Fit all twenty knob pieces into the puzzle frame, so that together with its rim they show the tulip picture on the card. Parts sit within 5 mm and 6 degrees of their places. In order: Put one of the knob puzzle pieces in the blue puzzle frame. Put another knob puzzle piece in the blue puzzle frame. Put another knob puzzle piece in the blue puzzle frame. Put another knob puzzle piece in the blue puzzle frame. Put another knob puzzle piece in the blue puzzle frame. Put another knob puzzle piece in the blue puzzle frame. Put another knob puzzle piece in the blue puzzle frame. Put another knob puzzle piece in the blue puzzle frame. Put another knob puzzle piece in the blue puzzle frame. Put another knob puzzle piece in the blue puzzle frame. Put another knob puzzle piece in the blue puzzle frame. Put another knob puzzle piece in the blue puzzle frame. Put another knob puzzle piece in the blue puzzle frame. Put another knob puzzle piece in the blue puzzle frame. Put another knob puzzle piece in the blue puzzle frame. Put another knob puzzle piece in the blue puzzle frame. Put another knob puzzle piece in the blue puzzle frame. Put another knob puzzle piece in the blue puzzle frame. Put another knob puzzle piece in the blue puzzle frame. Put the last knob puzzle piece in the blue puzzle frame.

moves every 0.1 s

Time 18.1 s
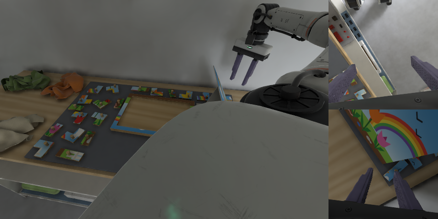C545 R587604403498600498430500571048e595530329 L413571262500600500449500414128e402511188 E440544

R493542533506464496500
R492541525505469498500e484515518
R493539518504475499500
R495534513503482499500
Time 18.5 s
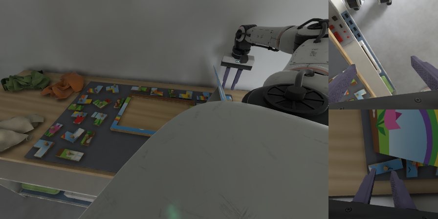C545 R583622414501600504405500531034e587535338 L413571262500600500449500414128e402511188 E440544

R497527508502489499500
R498519504501495500500
R500513501
R500507500
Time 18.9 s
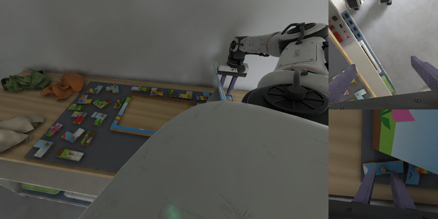C545 R583631416501600506402500521034e583537342 L413571262500600500449500414128e402511188 E440544

hold
R500500501
hold
hold
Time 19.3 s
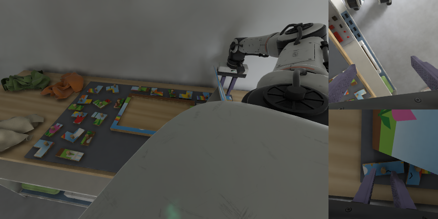C545 R583632416501600506402500521034e582537342 L413571262500600500449500414128e402511188 E440544

R500506499500499500500
R500514499500499500493
R500515500
R500510500
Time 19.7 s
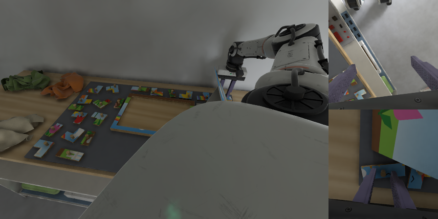C545 R583637416501600506402500520034e580538344 L413571262500600500449500414128e402511188 E440544

R501505500
R500502500
hold
R500500500500500500473
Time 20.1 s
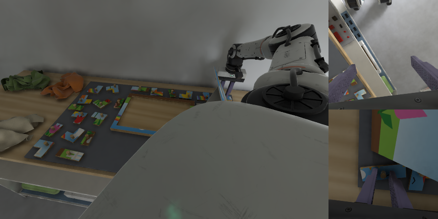C545 R583638416501600506402500520027e580539344 L413571262500600500449500414128e402511188 E440544

hold
hold
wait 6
R499500500
hold
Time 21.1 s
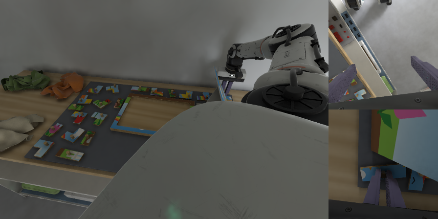C545 R582638416501600506402500520012e580539344 L413571262500600500449500414128e402511188 E440544

hold
R500494500
R499487500
R497478501500501500500
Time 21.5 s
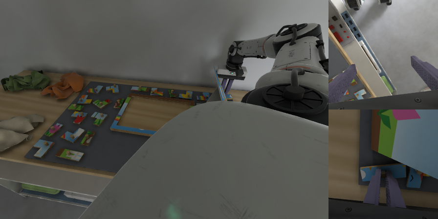C545 R582634416501600506402500520012e581538343 L413571262500600500449500414128e402511188 E440544

R494471503500502500500
R487464506500504500500
R478459510500506500500
R467460512500511500500
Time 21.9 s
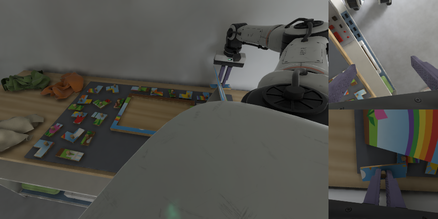C545 R575617420502600506404500528012e583536342 L413571262500600500449500414128e402511189 E440544

R458466513500516500500
R452473510500521500500
R449480506500526500500
R449487499500531500500
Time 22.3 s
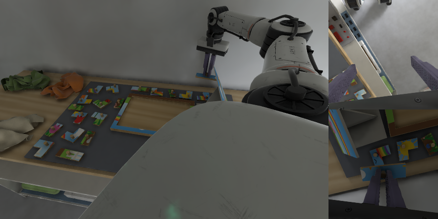C545 R554606423504600505420500560012e575537347 L413571262500600500449500414128e402511189 E440544

R451493492500534500500
R453497485500538500500
R454500479500541501500
R457502474500542501500
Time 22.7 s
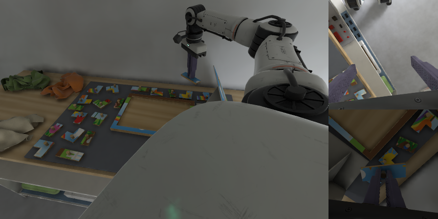C545 R533605416507600503467500594012e569538350 L413571262500600500449500414128e402511188 E440544

R460503470499543501500
R463503465499543501500
R464503460500543501500
R467502455500543501500
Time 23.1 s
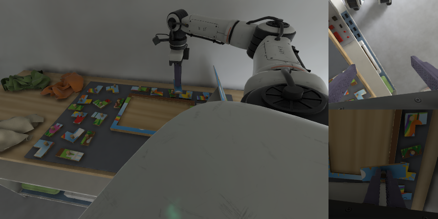C545 R516606400506600499532499595012e568538351 L413571262500600500449500414128e402511188 E440544

R470502451499543501500
R474504450499543501500
R477506452499543500500
R480509457498543500500
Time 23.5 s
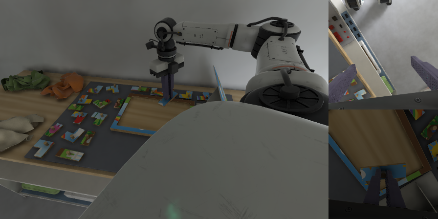C545 R505608378504600496583499556012e570538350 L413571262500600500449500414128e402511189 E440544

R483513463499543501500
R486517469499543501500
R487521474499542500500
R488525480500540500500
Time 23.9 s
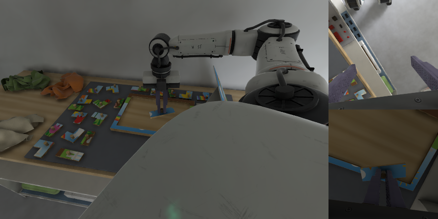C545 R498617365500600494600500495012e570538350 L413571262500600500449500414128e402511189 E440544

R490529485500536500500
R493530489500528501500
R495529493500519501500
R497524496500511500500
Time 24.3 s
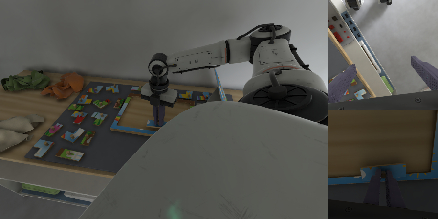C545 R495630361497600494591500458012e568540351 L413571262500600500449500414128e402511188 E440544

R499516499e495501503
R500508500e497499502
Re499499501
hold
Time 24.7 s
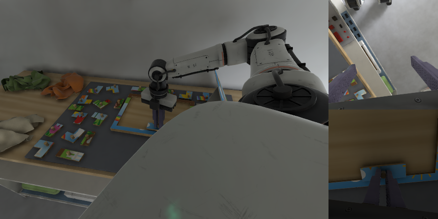C545 R495633361497600494590500457012e567541351 L413571262500600500449500414128e402511188 E440544

hold
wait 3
R501500500
hold
hold
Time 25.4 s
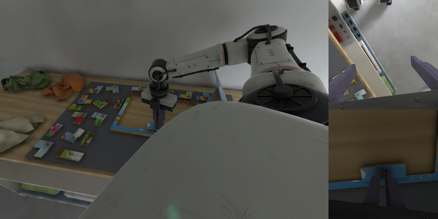C545 R496633361497600494590500457012e567541351 L413571262500600500449500414128e402511188 E440544

hold
R500500500500501500500
R499501500
R499503500
R500505500
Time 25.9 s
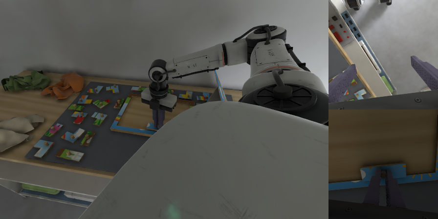C545 R495634361497600494590500456012e567541351 L413571262500600500449500414128e402511188 E440544

R500506500
R500505500
R500504500
R500503499
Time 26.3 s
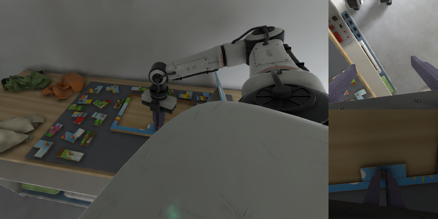C545 R495636361497600494590500456012e566542351 L413571262500600500449500414128e402511188 E440544

hold
hold
R500501499500500500510
R500501499500500500509
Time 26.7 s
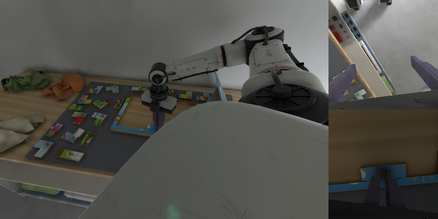C545 R495636361497600495590500456012e566542352 L413571262500600500449500414128e402511189 E440544

hold
hold
R500497500
R500488500
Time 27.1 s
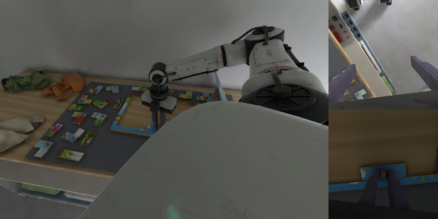C545 R495635360498600495590500456021e566542351 L413571262500600500449500414128e402511188 E440544

R500481502500498500500
R503482508498493501500
R506486517497487501513
R513491527495478501500
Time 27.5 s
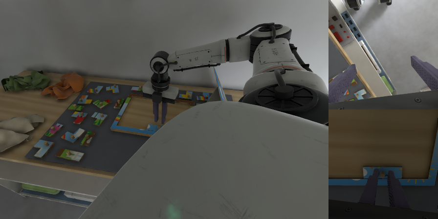C545 R497628366497600491596500470021e568540351 L413571262500600500449500414128e402511189 E440544

R520493536493470501500
R526496541492465501500
R532499541491463500500
R537500539492463498500e481504508
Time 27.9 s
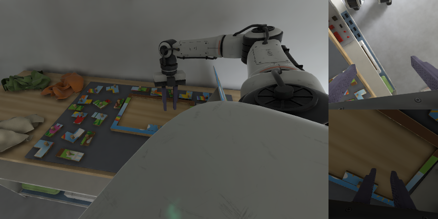C545 R510627383505597478597500523034e565541352 L413571262500600500449500414128e402511188 E440544

R540500538493464497500e480502507
R543499536494465496500
R547499534494466495500
R549500532495468495500
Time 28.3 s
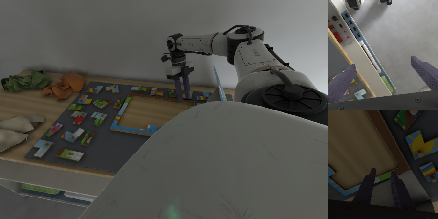C545 R530626399522594474573501568034e556543355 L413571262500600500449500414128e402511188 E440544

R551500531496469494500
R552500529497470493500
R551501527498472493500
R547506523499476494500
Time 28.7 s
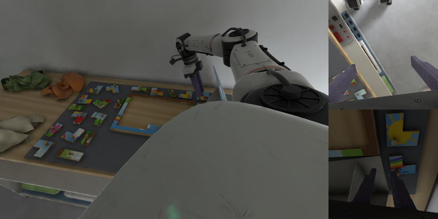C545 R552626411540590483538501592034e553544356 L413571262500600500449500414128e402511188 E440544

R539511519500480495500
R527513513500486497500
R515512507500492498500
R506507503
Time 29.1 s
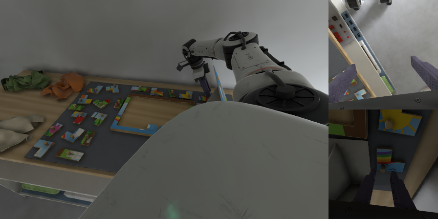C545 R563631415546588490521501598034e555546355 L413571262500600500449500414128e402511188 E440544

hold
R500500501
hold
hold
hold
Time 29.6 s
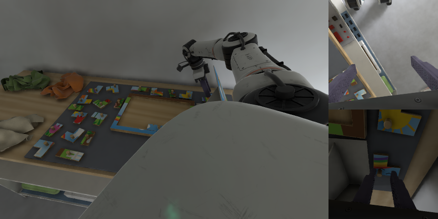C545 R563631415546588490521500598034e554546355 L413571262500600500449500414128e402511188 E440544

R502502496500503497500
R504503493499505494500
R508506493498505494500
R512509495499504495500
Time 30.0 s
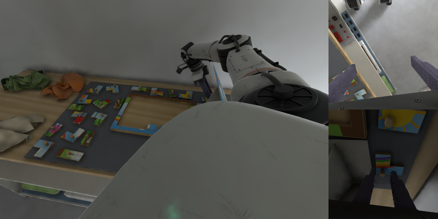C545 R565633413551585486527500596034e551548356 L413571262500600500449500414128e402511188 E440544

R513509496499503497500
R511507497500501499493
R507505498
R504503499
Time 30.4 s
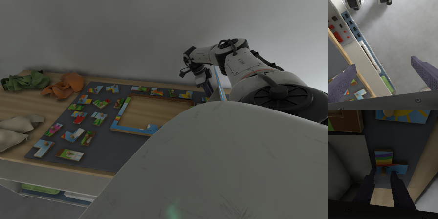C545 R569636412553583484529500596034e551550355 L413571262500600500449500414128e402511189 E440544

R501502500
hold
hold
R499500500500500501473
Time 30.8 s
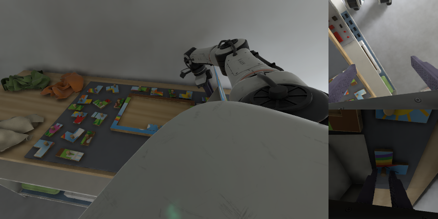C545 R570637412553583484529500596027e551551355 L413571262500600500449500414128e402511188 E440544

hold
R500500500
hold
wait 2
R497493501
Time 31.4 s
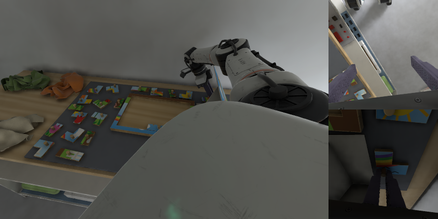C545 R570637412552584484529500596012e551550355 L413571262500600500449500414128e402511188 E440544

R493486502
R488481503
R483478503500501499500
R473480495499504499500
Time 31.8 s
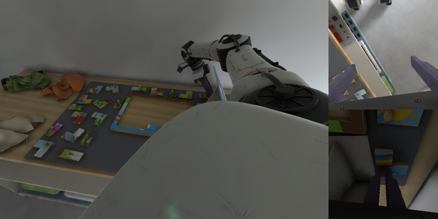C545 R564629413552584484529500596012e550547356 L413571262500600500449500414128e402511189 E440544

R464483484499508500500
R454489475500513500500
R447494469500518500500
R442498466499520500500e477500503
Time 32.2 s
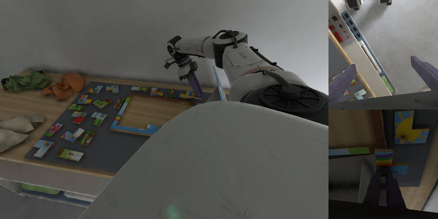C545 R545624403548584475547499588012e546546357 L413571262500600500449500414128e402511189 E440544

R440499466499522500500
R440500467499523500500
R441500467500524500500
R441500469500525500500
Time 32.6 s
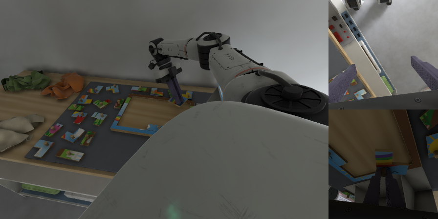C545 R518624388537584460574499567012e536547357 L413571262500600500449500414128e402511188 E440544

R440500470500525501500
R440501473500526501500
R441500476500527500500
R441500478499527500500
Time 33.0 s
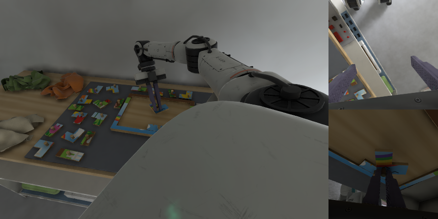C545 R491624376519584449594499533012e527550356 L413571262500600500449500414128e402511189 E440544

R441500481500527501500
R442500485500528501500
R445500488500528501500
R451502492500525500500
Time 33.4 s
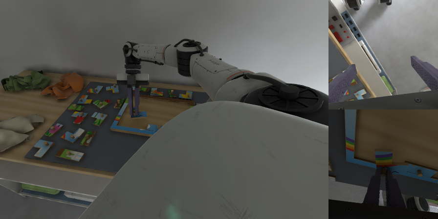C545 R465624369496584445600500492012e521552355 L413571262500600500449500414128e402511188 E440544

R460504496500521500500
R471507498500515501500
R482510500501509501500
R492516500501505500500
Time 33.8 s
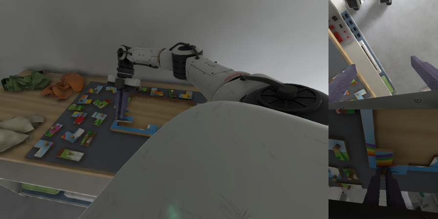C545 R452627368483584448595500468012e518554354 L413571262500600500449500414128e402511188 E440544

R498519500
R500512500
hold
hold
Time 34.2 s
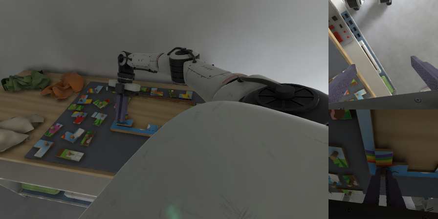C545 R451632368482584448594500467012e517556353 L413571262500600500449500414128e402511188 E440544

R501500501
hold
R500502501
R500503501
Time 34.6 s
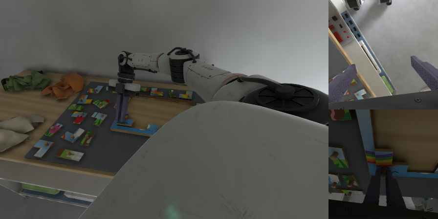C545 R451632368482584448594500467012e516556353 L413571262500600500449500414128e402511188 E440544

R500505501
R500506500
R500505499
R499504499
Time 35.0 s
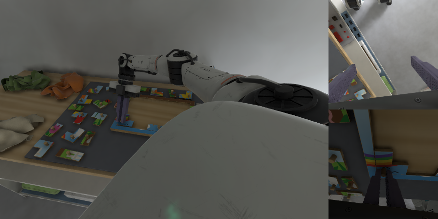C545 R451634368482584448594500467012e515557352 L413571262500600500449500414128e402511188 E440544

R498502499
hold
R499500499
hold
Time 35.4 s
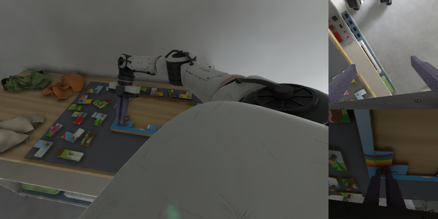C545 R451635368482584449594500467012e515558352 L413571262500600500449500414128e402511188 E440544

hold
R499500500500500501510
R499500500500500501509
hold
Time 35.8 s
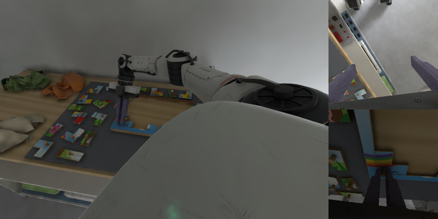C545 R451635368482584449594500467012e515558352 L413571262500600500449500414128e402511188 E440544

hold
hold
hold
R501500500
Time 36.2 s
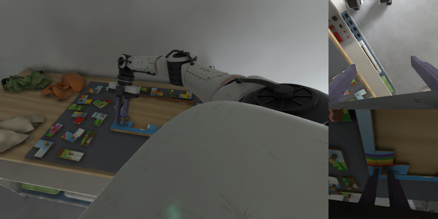C545 R451635368481584449594501467021e515558352 L413571262500600500449500414128e402511188 E440544

R501494500
R501484500
R506481503501501499500
R513485508503502498513
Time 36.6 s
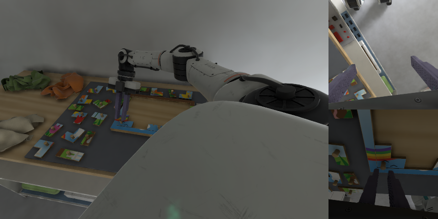C545 R453629369482585450594500466021e519555354 L413571262500600500449500414128e402511189 E440544

R525490516506504497500
R537493523509507496500
R546496528512508496500e549482507
R550499531513509495500
